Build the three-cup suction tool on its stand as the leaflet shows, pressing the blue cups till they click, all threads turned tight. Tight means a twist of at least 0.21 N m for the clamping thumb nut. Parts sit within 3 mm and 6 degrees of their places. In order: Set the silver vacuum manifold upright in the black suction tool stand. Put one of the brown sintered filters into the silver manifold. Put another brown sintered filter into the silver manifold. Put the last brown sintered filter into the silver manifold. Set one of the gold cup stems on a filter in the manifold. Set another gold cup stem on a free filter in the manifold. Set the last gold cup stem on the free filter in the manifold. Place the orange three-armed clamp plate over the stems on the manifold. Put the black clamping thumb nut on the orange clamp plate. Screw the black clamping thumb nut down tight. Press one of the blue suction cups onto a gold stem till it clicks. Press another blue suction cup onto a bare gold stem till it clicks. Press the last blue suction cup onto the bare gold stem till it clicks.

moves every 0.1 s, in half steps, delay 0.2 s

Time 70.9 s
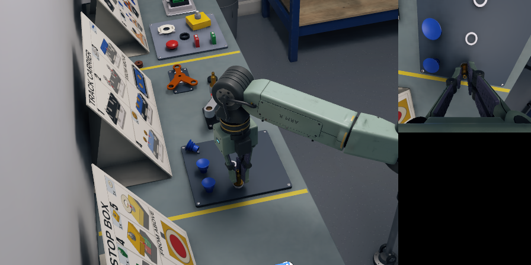C542 R500727459500600500592500539012e582681425

hold
R501490502
R500476504
R496466515
R490460529
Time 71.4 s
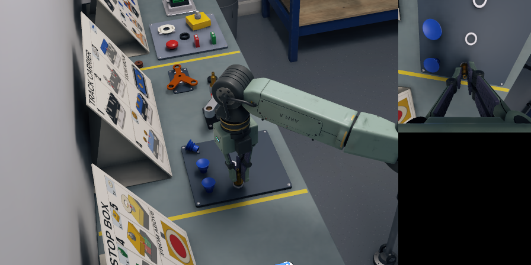C542 R500725460500600500592500539012e582680426

R484454550
R480450568
R477452580
R475458586
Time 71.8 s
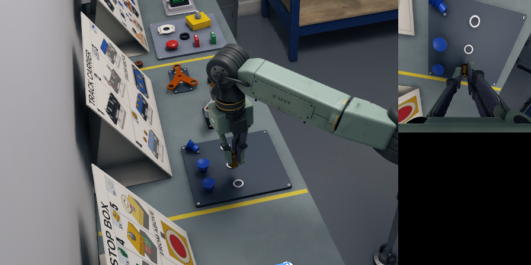C542 R497715470500600500592500539012e575674431

R474466588
R474470593
R473476591
R472480594
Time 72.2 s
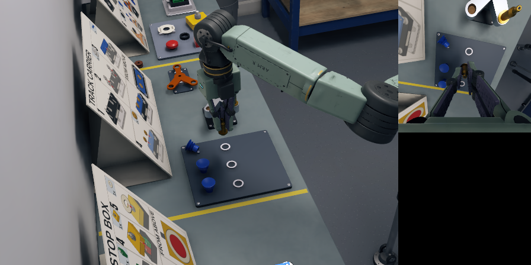C542 R491707489500600499592500539012e564669441

R475490590
R476498583
R482508560
R489514537
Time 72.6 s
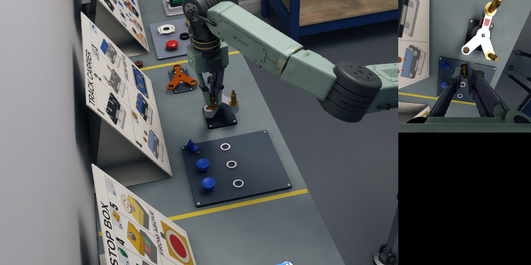C542 R486705508500600499592500539012e553666454

R495512513
hold
hold
hold
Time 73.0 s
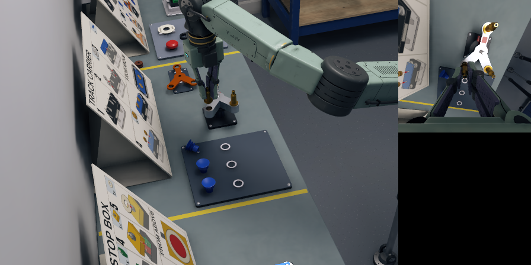C542 R484707513500600500592500539012e551667456

R500510500
R500518500
R500520500
R500518500
